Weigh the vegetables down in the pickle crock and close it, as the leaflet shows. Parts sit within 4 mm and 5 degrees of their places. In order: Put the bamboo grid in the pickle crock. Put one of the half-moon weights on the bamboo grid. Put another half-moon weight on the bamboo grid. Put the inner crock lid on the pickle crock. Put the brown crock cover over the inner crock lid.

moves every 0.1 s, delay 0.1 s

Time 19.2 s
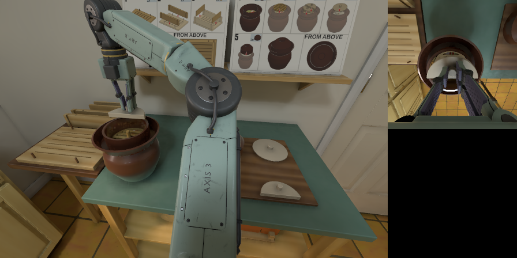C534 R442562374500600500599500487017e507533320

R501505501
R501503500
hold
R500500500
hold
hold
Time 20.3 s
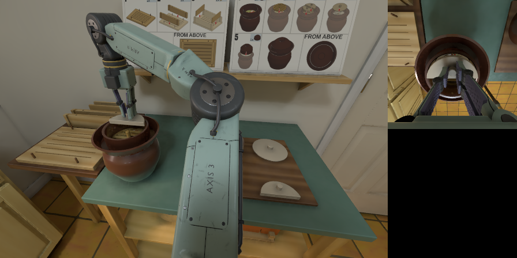C534 R442570374500600500599500487017e510536321

R500524500
R501520500
R500515500
R500510500
R500506500
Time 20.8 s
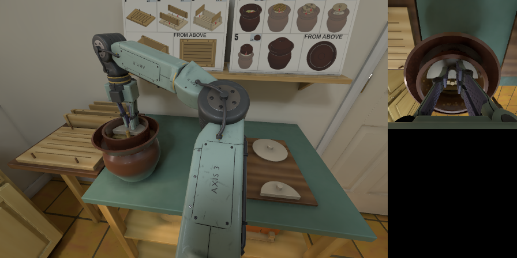C534 R442580374500600500599500487017e514540323

hold
hold
R500501500500501500510
R500500500500501500508
hold
R500497500
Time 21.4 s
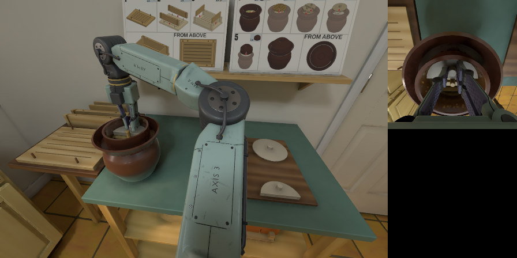C534 R442581374500600500599500487024e514540323

R500488500
R501479499500500500515
R507474497
R516475496
R533480492
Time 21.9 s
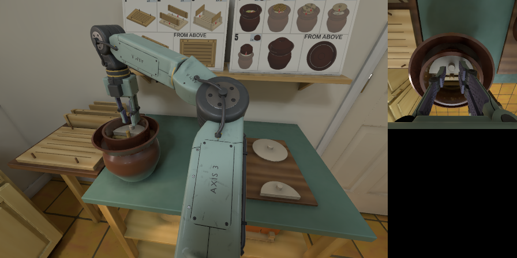C534 R444571373500600500599500487035e514536320

R548489487e542502487
R557497485500499500500e552511487
R561504484e554512482
R561508483e552510476
R561512482
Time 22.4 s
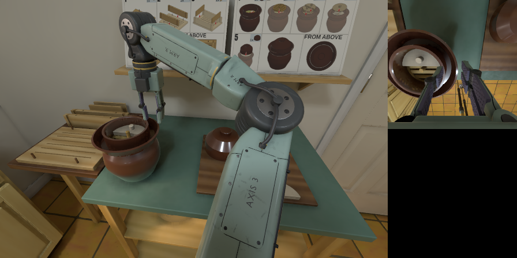C534 R472568366500600501599500487040e540539311

R561515482
R559518483e544510464
R558520483e540511463
R559521482
R558521482
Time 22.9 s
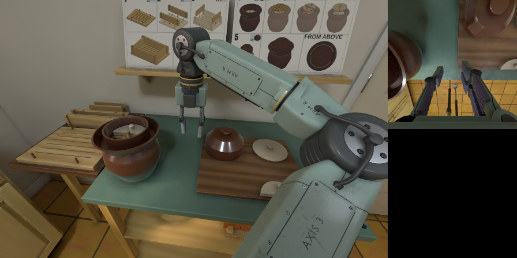C534 R504577357500600501599500487040e564546292

R558522482
R557522483500499499500e526515459
R557522483e521510458
R558521482e516502454
R558521483499500500500e513503457
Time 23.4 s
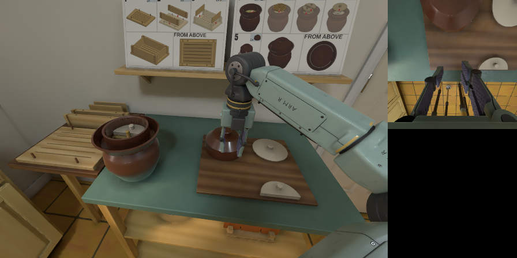C534 R535589348500600501599500488040e578553269

R559522482e513513462
R556522483e509510465
R552525484e505503467
R546527486e504506474
R530526491
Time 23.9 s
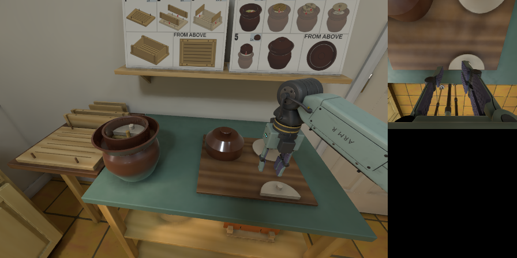C534 R566602339499600500599500488040e583558251

R515522496
R505514499
R501506500
R500502500
R500501500
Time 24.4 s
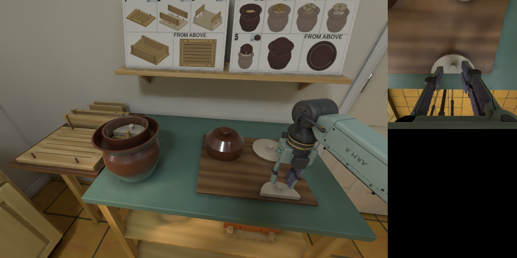C534 R572610337500600500599500488040e584561248

hold
hold
R500507499500499500500
R500513498500498500500
R501515499
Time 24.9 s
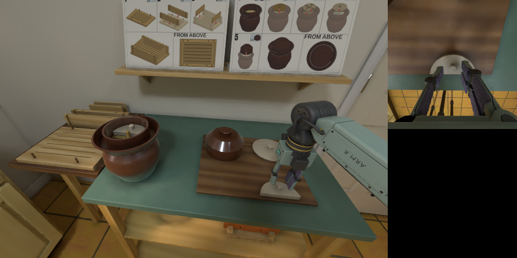C534 R572613336500600500599500490040e584563248

R500511500500499500460
R500507500
R500503500
R500501500
hold
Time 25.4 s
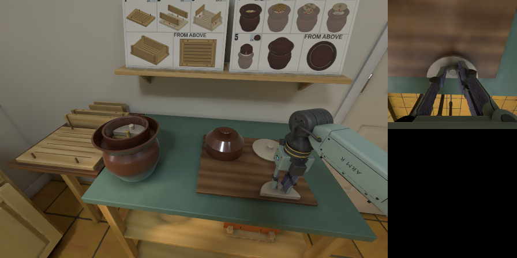C534 R572616336500600500600500491018e585564248

hold
hold
hold
R499490500
R496478500
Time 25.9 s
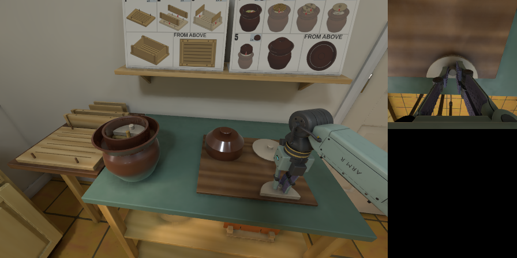C534 R572615336500600500600500491016e584564248

R487467502501497500500
R475462505501491500500
R461464507500479500500
R449467509499467500500
R445472509499460500500
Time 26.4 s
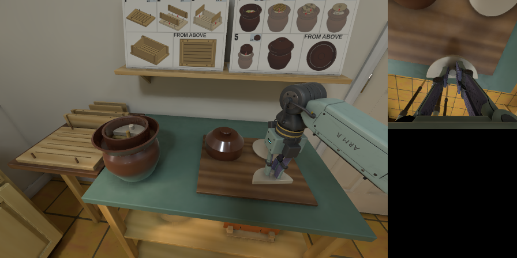C534 R556597339500600500598500520016e582555255

R446475509500457500500
R446476508500455500500
R446476508500455500500e487487533
R446475509500455501500e483481533
R447476509500457501500e481485536
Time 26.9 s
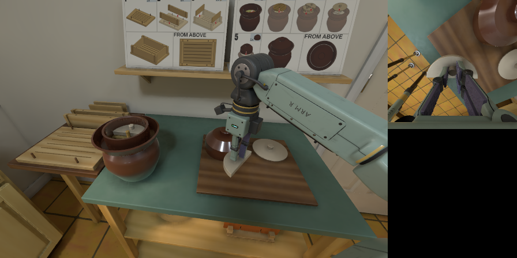C534 R526584343501600500551500586016e575549273

R447476509500457501500
R447476509500456500500
R447476509500456500500
R446477509500456500500
R445478509500456500500
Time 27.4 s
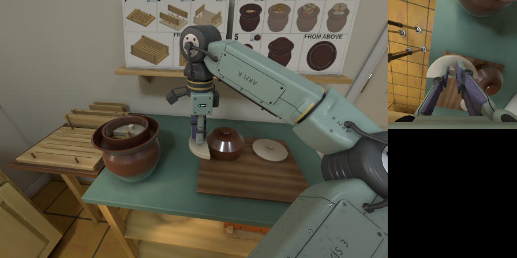C534 R497571348500600500472500596016e561546296

R445479509500456500500
R445482509500456501500e459491533
R443484509500455501500e457484526
R442487509501457501500e453488526
R442491510501461501500e451497527
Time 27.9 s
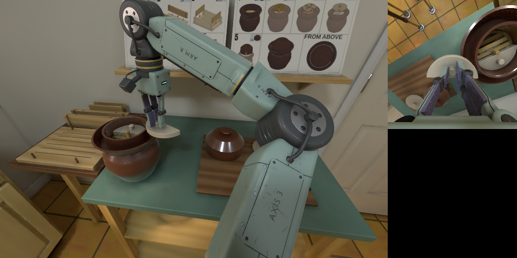C534 R467562353500600499410501544016e537541314

R441495510501470500500
R444498509501480500500
R457502507501490501500
R473506505
R487507503
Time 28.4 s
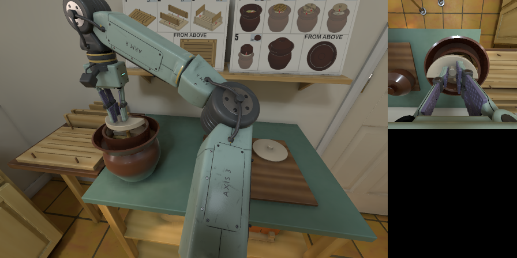C534 R441562357500600500401500512016e515540323

R496506502
R501505501
R501504500
hold
hold
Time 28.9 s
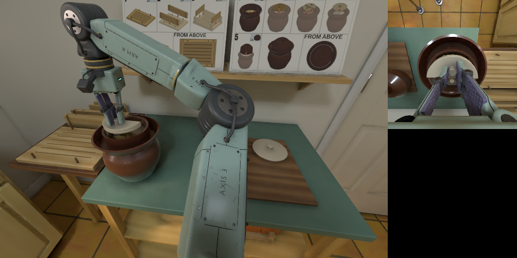C534 R440564357500600500401500513016e515542323

hold
R501504500500499500500
R501510500500498500500
R501515501
R500517501
R500521500
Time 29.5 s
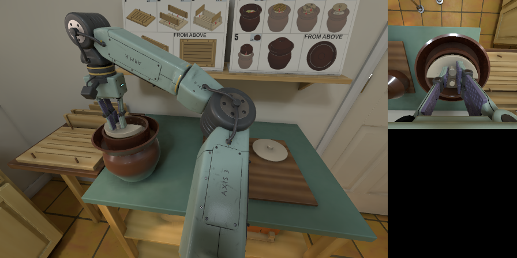C534 R440570357500600500401500511016e517545324

R500523500
R500520500
R501515499
R500509500
R500505500
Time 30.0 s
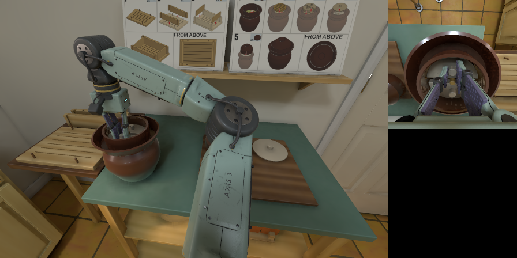C534 R440580357500600500401500511016e520550326

R500502500
hold
hold
R500501500500500500510
R500500500500500500509
R500499500
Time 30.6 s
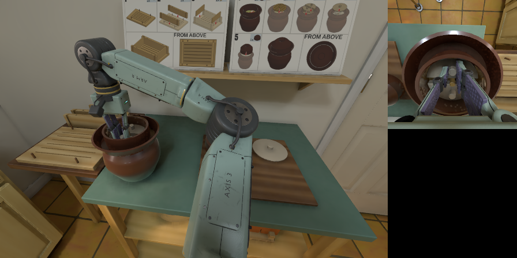C534 R440580357500600500401500511020e519550326

R500497500
R500489500
R501480500500500500519
R507474501
R517474503500501500500
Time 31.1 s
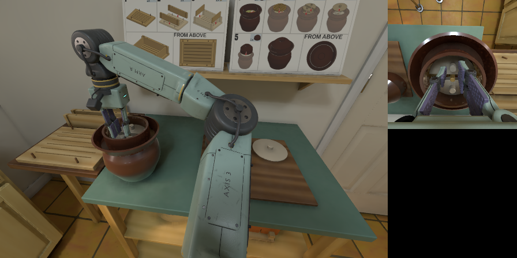C534 R442573357500600500401500511029e519546325

R533480507500504500500
R547488511500508500500
R556496513500513500500
R561502513500518499500
R560507513500521499500
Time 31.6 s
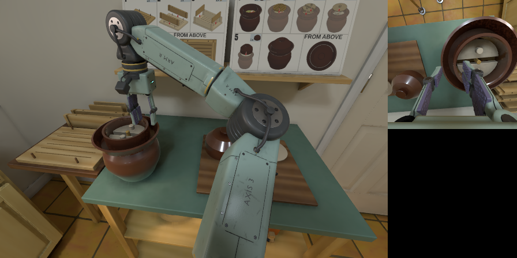C534 R467567363500600500404500530044e534545318

R561510514500522500500
R561513514500522500500e535501476
R559515513500522499500e530492472
R559516512500523499500e527496474
R561518513500523500500
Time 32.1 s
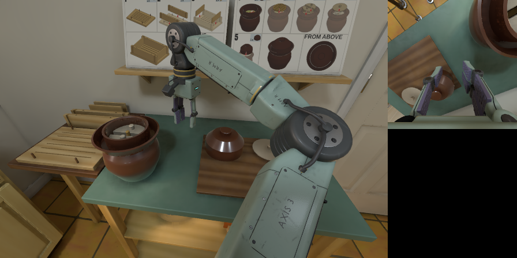C534 R499575371500600500425500566044e553546305

R559519513500522500500
R559520513500523500500
R558520513500522499500
R559520513500522499500
R558520513500522500500
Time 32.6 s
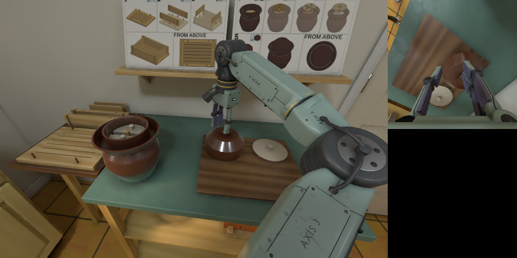C534 R531585378500600500459500591044e563552298

R558520513501522500500
R559520513501523499500
R559520513500522499500
R557520513500520499500
R557521513501518499500
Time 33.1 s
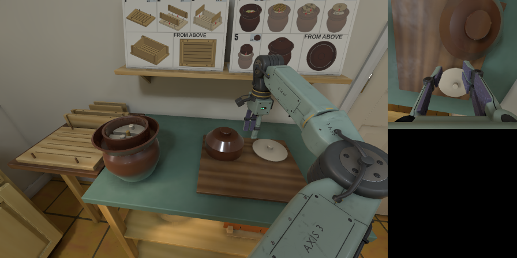C534 R563596385499600499498501600044e565557298

R554524513501514499500
R545526511501508499500
R530526508
R515521505
R505513502
